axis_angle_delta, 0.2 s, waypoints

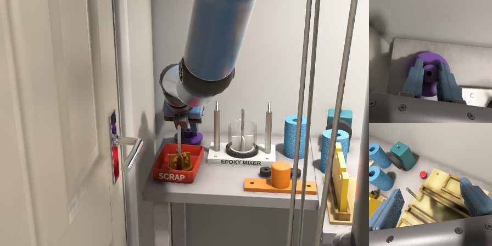R 581 -234 196, 60 49 -63, 63 -78 -1, 94. L 692 375 33, 59 -5 -81, -8 -100 0, 26. Base. Camera -775 181 666, 91 13 -38, 13 -99 -1

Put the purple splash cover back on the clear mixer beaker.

right position: 0.0 0.0 0.0
left position: 0.0 0.0 3.6; gripper: 2.0
